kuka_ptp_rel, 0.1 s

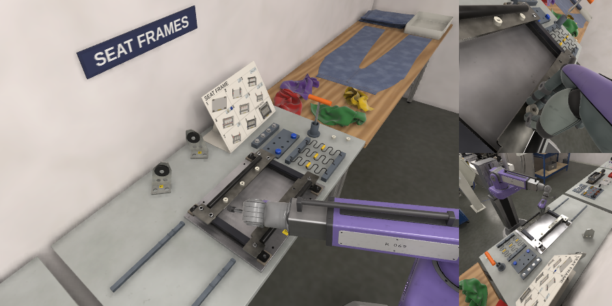R joints -21 81 79 -36 -90 105, 597 95 78, 0 0 -100, 16 -99 0, 11, tips 14 34 122, 23 60 122, 6 61 123, -8 29 64, -17 31 56. Torso joints 716. Base. Camera 271 643 999, 48 -56 -68, -79 -62 -4

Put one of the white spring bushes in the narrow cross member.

GRIP(0.0)
